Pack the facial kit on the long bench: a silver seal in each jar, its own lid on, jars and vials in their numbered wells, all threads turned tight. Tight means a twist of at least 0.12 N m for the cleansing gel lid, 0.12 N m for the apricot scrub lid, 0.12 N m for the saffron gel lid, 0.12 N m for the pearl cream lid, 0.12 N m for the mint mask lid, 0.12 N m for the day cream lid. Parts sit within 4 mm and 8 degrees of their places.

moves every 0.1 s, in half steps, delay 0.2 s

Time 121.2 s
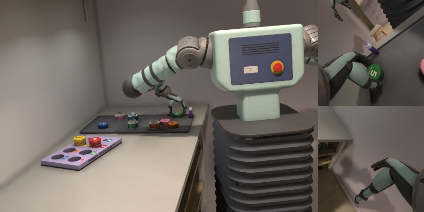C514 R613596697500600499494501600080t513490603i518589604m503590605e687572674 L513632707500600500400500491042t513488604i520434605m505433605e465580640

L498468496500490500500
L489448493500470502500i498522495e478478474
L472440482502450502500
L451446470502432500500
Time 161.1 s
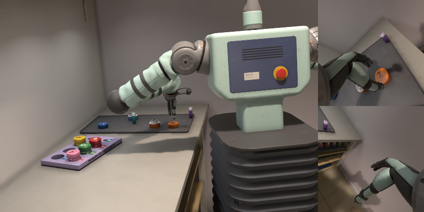C514 R607596666500600500494500600080t513490603i518589604m503590605e680572643 L505621667500600500513500401059t513497604i520425605m505425605e454583592

L500504502
L500512502
L500524500
L500534498
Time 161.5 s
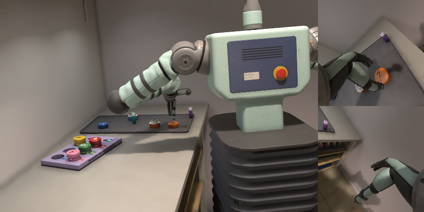C514 R607596666500600499494501600080t513490603i518589604m503590605e680573643 L505622667500600500513500401059t513497604i520425605m505425605e454583592

L500532498
L502526498
L502516498
L502506498
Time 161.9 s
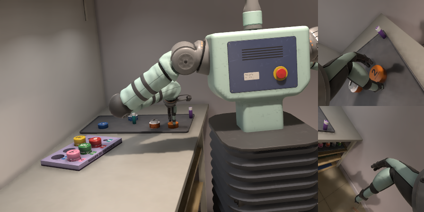C514 R607596666500600499494501600080t513490603i518589604m503590605e680573643 L505630667500600499513499401059t513497604i520425605m505425605e456586590

L500500498
hold
hold
hold
Lt500494500i500506500m500505500
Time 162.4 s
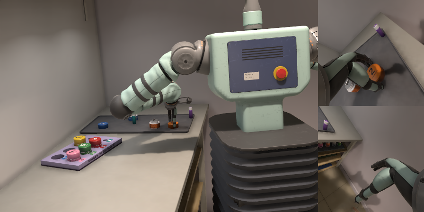C514 R607596666500600499494501600080t513490603i518589604m503590605e680573643 L505632667500600500512500401059t513497604i520425605m505425605e457588589

hold
Lt500494500i500505500m500505500
Lt500495500i500505500m500505500
Lt500495500i500505500m500505500
Lt499500500i500502500m500505500
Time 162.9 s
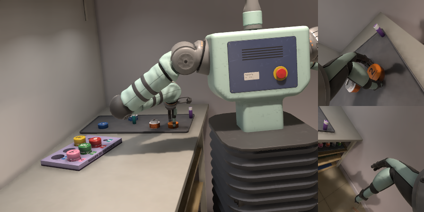C514 R607596666500600499494501600080t513490603i518589604m503590605e680573643 L505632667500600500512500401048t513491604i520430605m505430606e457588589

Lt500493500i500503500m500503499
Lt501477496i499510499m500510497
Lt503462489i498517497m499516495
Lt504460486i498520496m499519494
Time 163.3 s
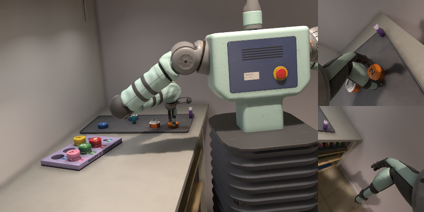C514 R607596666500600499494501600080t513490603i518589604m503590605e680573643 L505632667500600500512500401045t513490604i520433605m505433605e457588589

L500494500t504460485i498522495m499521493
L500486500m500521493
L498470498502490500500t504464487i498521495m500519494
L492450499500474500500t503471492i498517497m500516496
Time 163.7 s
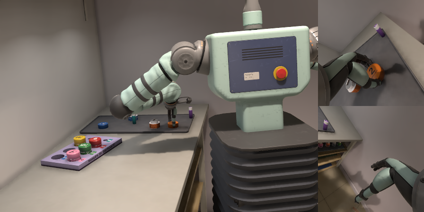C514 R607596666500600499494501600080t513490603i518589604m503590605e680573643 L505631667500600500513500401041t512487604i520433605m504433605e457587589

L478442502500454500500t503472492m500515496
L456446506500436502500t503468490i498519496m500517495
L441458509500428502500t504464488i498521496m500519494
L435472510500428500500t504460485i498523495m500521493
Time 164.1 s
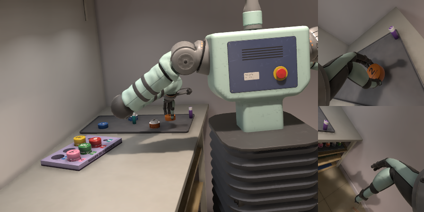C514 R607596666500600499494501600080t513490603i518589604m503590605e680573643 L501621668500600500538500407042t513487604i520433605m505433605e457588592

L437484510500436502500e520514522
L446490507500452502500
L464494503500470502500
L480498502500484502500
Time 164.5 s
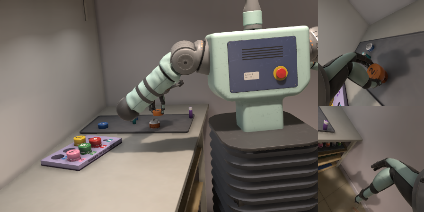C514 R607596666500600499494501600080t513490603i518589604m503590605e680573643 L487616670500600500577500437041t512487604i521433605m505434605e462592597

L492498501t504463487i497521495m500519494
Lt504470492i498517497m500515496
Lt504471492
hold
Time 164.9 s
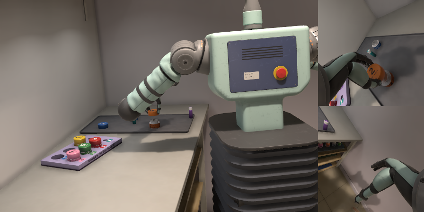C514 R607596666500600499494501600080t513490603i518589604m503590605e680573643 L483616671500600500584500445041t512487604i520433605m505434605e463592598

L502496498500498500500
hold
hold
hold
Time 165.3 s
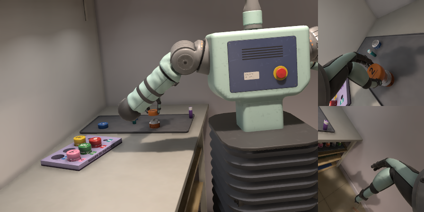C514 R607596666500600499494501600080t513490603i518589604m503590605e680573643 L483616671500600500584500446042t514488604i521433605m505434605e463593598

L502502496
L501510494
L502520496
L500528496
L500528496
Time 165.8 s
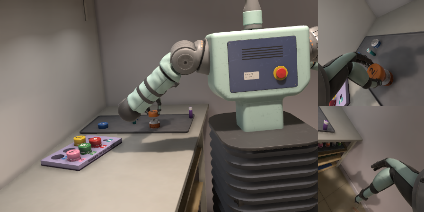C514 R607596666500600499494501600080t513490603i518589604m503590605e680573643 L483618671500600500584500446042t514488604i521433605m505434605e463593597

L502522498
L502512500
L502506498
hold
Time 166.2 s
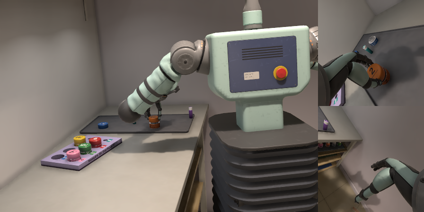C514 R607596666500600499494501600080t513490603i518589604m503590605e680573643 L484624670500600500584500446042t514488604i521433605m505434605e463594595

L500500498t502467490i498519496m500517495
Lt503464487i497521495m500518494
Lt503460485i497523494m500520493
hold
L500504498m499520494
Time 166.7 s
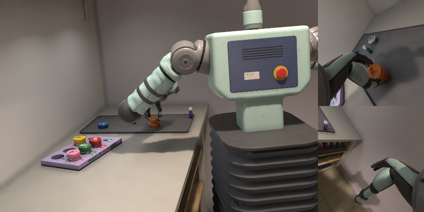C514 R607596666500600499494501600080t513490603i518589604m503590605e680573643 L484625670500600500584500446041t513487604i520433605m506434605e463594595

L502508498500502500500i498522495
L502510498500512500500
L500512498498526500500
L498512496498554498500
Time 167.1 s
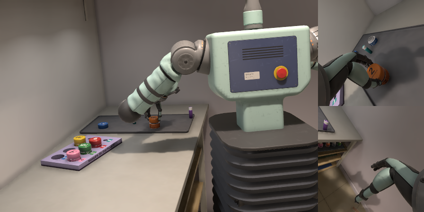C514 R607596666500600500494500600080t513490603i518589604m503590605e680573643 L484625671500600501583501444041t513487604i520433605m505434605e463594595

L498512496498580498500
L498512496498598500500
L498512496498606498500
L500514496498608498500
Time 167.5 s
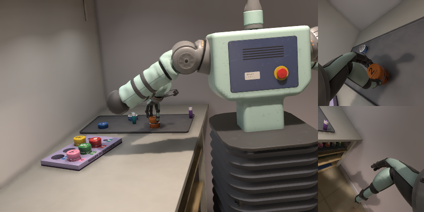C514 R607596666500600500494500600080t513490603i518589604m503590605e680573643 L484625671500600500549500413041t512487604i520433605m505434605e454583590

L500514496498606498500
L498512496498600498500e482424522
L494512497500592498500e493454529
L494512499498592500500
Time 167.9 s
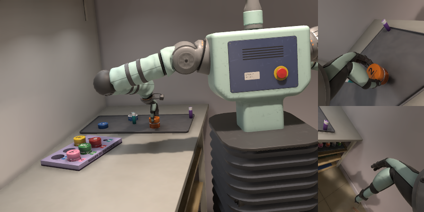C514 R607596666500600500494500600080t513490603i518589604m503590605e680573643 L484625671499600499471499404041t511487604i520433605m505434605e445563585

L496512498498598500500
L498512498500606498500
L498512498498608498500
L498512498498608500500
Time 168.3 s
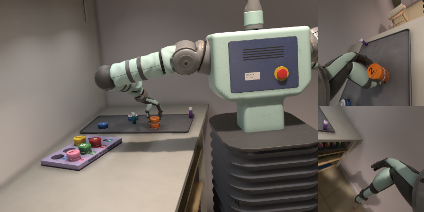C514 R607596666500600500494500600080t513490603i518589604m503590605e680573643 L483625671499600500415499447041t513487604i520433605m505434605e445560592

L498512500498608500500
L498512498498608500500
L498512498500606502500
L500512500500608502500
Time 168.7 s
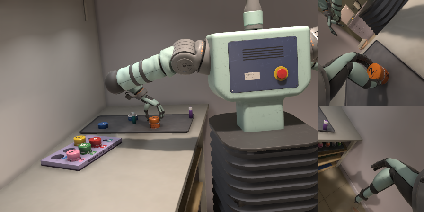C514 R607596666500600500494500600080t513490603i518589604m503590605e680573643 L484625671500600500403500526041t513487604i520433605m505434605e452567608

L500510500498608502500e542494568
L498510500498606502500
L500512500500608500500e530488543
L500512500500608500500e522476538
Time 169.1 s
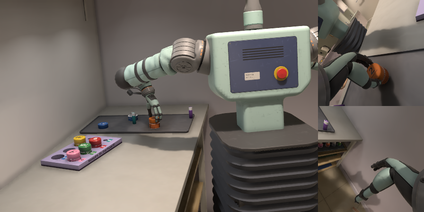C514 R607596666500600500494500600080t513490603i518589604m503590605e680573643 L484625671500600500452500588041t513487604i520433605m505434605e460566623

L500510498500608502500e513474527
L500510498500606502500e505482514
L500510498498606500500e500496500
L500510498498590500500e495512490
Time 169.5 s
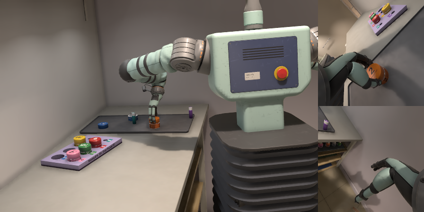C514 R607596666500600500494500600080t513490603i518589604m503590605e680573643 L484625671500600501531499595041t513487604i520433605m505434605e464561631

L500510498500562500500e493510491
L500510498500534498500e495504494
L500510498498514498500
hold
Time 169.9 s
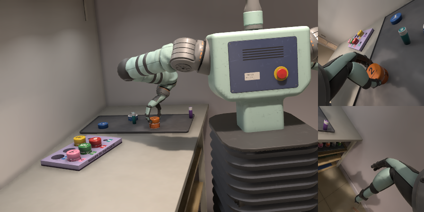C514 R607596666500600500494500600080t513490603i518589604m503590605e680573643 L484626671499600501578500563041t512487604i520433605m505434605e462559630

hold
L500502498
L500490498500496500500
L495468494500470500500
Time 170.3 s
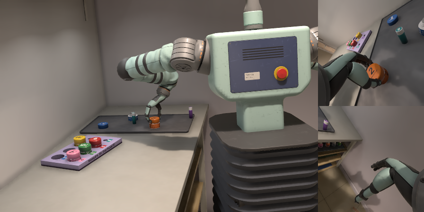C514 R607596666500600500494500600080t513490603i518589604m503590605e680573643 L484625671500600500580500561041t513487604i520433605m505434605e462559630

L487444487500440500500t504463487i498520496m500519494
L476438476500422500500t504462486i498521495
L465442467500412500500t504460485i498522495m500521493
L456452462500404500500
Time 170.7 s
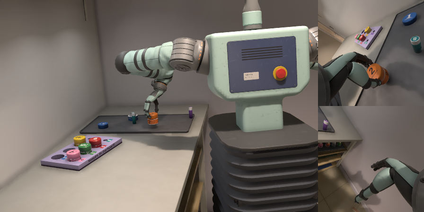C514 R607596667500600499494501600080t513490603i518589604m503590605e680572643 L481618669500600500558500582041t512487604i520433605m505434605e461552630

L450464458500402500500
L448474457500400500500
L450480456500404500500
L459484464500418500500
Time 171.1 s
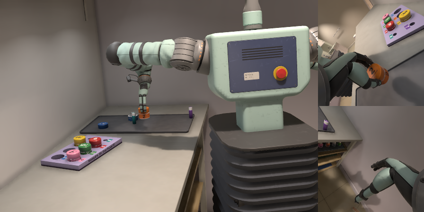C514 R607596666500600499494501600080t513490603i518589604m503590605e680572643 L472609661500600500489500599041t512487604i521433605m506434605e454541622

L467488471500432498500
L472492474500438498500e481514444
L467492471500432500500e477536428
Re500498502 L461494465500418500500t505464488i497519496m499518494e478528414
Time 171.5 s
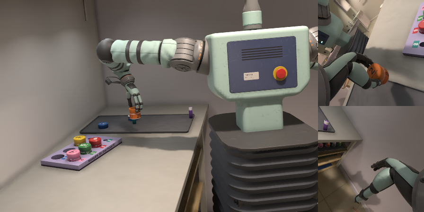C514 R607596666500600499494501600080t513490603i518589604m503590605e680572643 L462607654500600500434500575041t512487604i521433605m506434605e448536608

L458494462500414500500t504469491i497517497m499516495e486510413
L463494465500418500500t505465489i497519496m499518494e491490423
L465494469500420500500t505462486i498521495m500520493e497480424
L469496469500424500500t504460485i498522495e500480432
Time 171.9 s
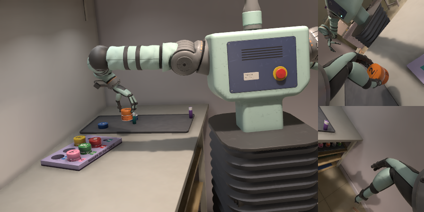C514 R606596666500600499494501600080t513490603i518589604m503590605e680572643 L453606647500600500403500523041t513487604i520433605m505434605e443541590

L471498471500430500500e504486429
L471500471500430500500e504516417
L463500465500418500500e509556397
L454496460500404502500e520550386
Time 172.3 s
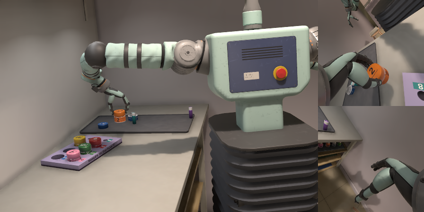C514 R607596666500600499494501600080t513490603i518589604m503590605e680573643 L446606642500600500406500466041t514487604i520433605m505434605e443536574

L454494458500400502500e527534397
L456494462500400502500e532532409
L457494464500400502500e535530419
L454496462500400500500e536542432
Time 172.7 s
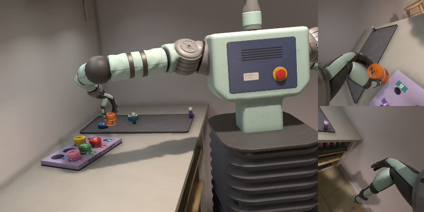C514 R606596666500600500494500600080t513490603i518589604m503590605e680573643 L436606633500600499452499412041t513487604i520433605m505434605e447545550

L454498460500400500500e539552446
L454498460500400502500e531544463
L452498462500400502500e522536478
L450498460500400502500e510524495
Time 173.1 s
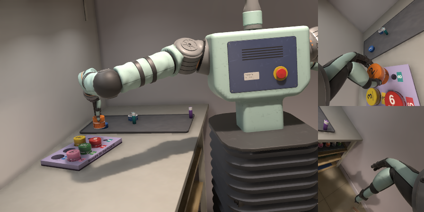C514 R607596666500600499494501600080t513490603i518589604m503590605e680573643 L425606624501600500527499404041t513487604i520433605m505434605e455554535

L450500458498400502500e497508508
L450502456498400500500
L446504455498400500500
L444506455498402502500
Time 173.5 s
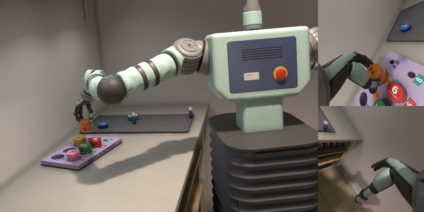C514 R606596666500600500494501600080t513490603i518589604m503590605e680573643 L414606616501600500586500450041t513487604i520433605m505434605e457559532

L448514457498410502500
L454518460496420502500
L469520473496438500500
L482520484498458500500
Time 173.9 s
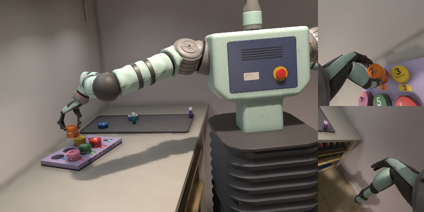C514 R606596666500600499494501600080t513490603i518589604m503590605e680573643 L402609606500600502598499519041t513487604i520433605m505434605e453558539

L493512493498478500500
L500504498498492500500t502464488i498520496m500518495
Lt502467490i498518497m500516495
Lt501471492i498516497m500515496
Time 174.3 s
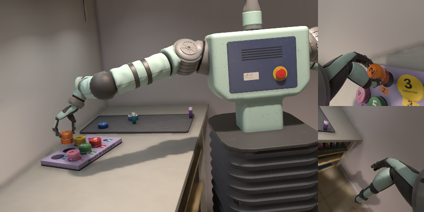C514 R606596666500600499494501600080t513490603i518589604m503590605e680573643 L398613603500600500589500545041t513487604i520433605m505434605e450557545

L504496498500500500500t502471492
hold
hold
L504502498
L504510498
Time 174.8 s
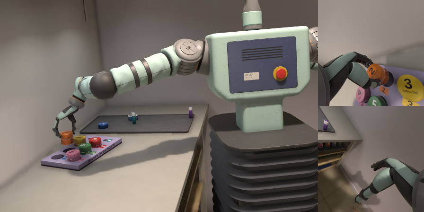C514 R607596666500600499494501600080t513490603i518589604m503590605e680573643 L398614603500600500589500545042t512488604i520433605m505434605e450557546

L504520500
L504528500
L504528498
L502524498
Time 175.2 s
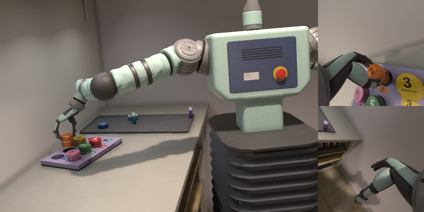C514 R607596666500600499494501600080t513490603i518589604m503590605e680573643 L398617603500600500589500545042t512488604i520433605m505434605e450559546

L502520498
L502516498
L502508498
L502502498
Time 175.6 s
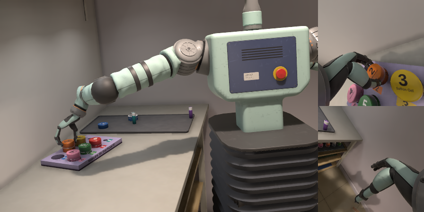C514 R606596666500600499494501600080t513490603i518589604m503590605e680573643 L398623603500600500589500545042t512488604i520433605m505434605e450562547

hold
hold
Lt504470492
Lt504468491m499516495
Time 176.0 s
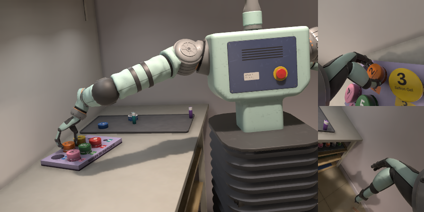C514 R607596666500600499494501600080t513490603i518589604m503590605e680573643 L398625603500600500589500545042t512488604i520433605m505434605e450563547

L502500500t505463488i498519496m499519494
L502508500t505460485i498521495m499520493
L502514498
L502518498500508500500
L502518498500522498500
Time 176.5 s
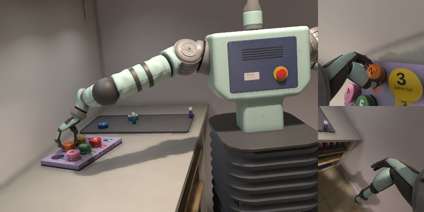C514 R607596666500600500494500600080t513490603i518589604m503590605e680573643 L398625603500600500589500545041t512487604i520433605m504434605e450563548

L500520496500548498500
L500520496500574498500
L500520496500588498500
L500520496500594498500e516466456
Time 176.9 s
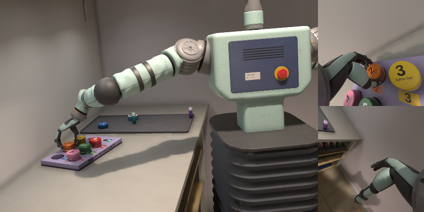C514 R607596666500600499494501600080t513490603i518589604m503590605e680573643 L398625603499600500598501520041t513487604i520433605m504434605e452563544

L500520496500596498500e507456471
L502520496500596498500
L502520496500584498500e483438516
L498520496498568498500e493484511
